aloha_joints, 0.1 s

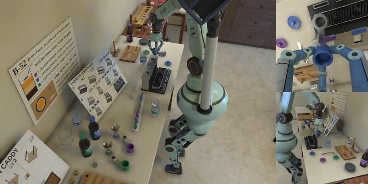R joints 37 6 122 5 47 -84, 295 -225 183, -1 0 -100, 72 70 -1, 36, tips 0 -24 146, 23 14 146, -23 14 146. Torso joints 288. Base. Camera 43 1186 1094, 19 -71 -68, -96 -27 0
[0.642, 0.105, 2.121, 0.088, 0.828, -1.472, 0.26, 0.000, -0.024, 0.146, 0.023, 0.014, 0.146, -0.023, 0.014, 0.146, 0.288, 0.000, 0.000, 0.000]

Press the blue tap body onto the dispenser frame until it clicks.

[0.486, 0.041, 2.209, 0.076, 0.802, -1.433, 0.15, 0.000, 0.005, 0.129, -0.016, -0.007, 0.119, 0.012, -0.007, 0.120, 0.288, 0.000, 0.000, 0.000]
